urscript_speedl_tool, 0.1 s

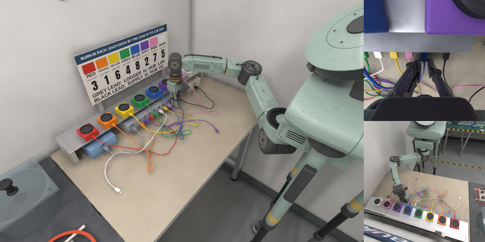R -36 693 922, 0 100 0, 64 0 77, 15. Base. Camera 1582, 0 67 74, 100 1 0

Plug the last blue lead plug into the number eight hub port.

speedl(in_tool([0.016, 0.001, -0.001, 0.00, 0.00, 0.00]), a=5)
rq_move(239)
set_base([0.000, 0.000, 0.00])
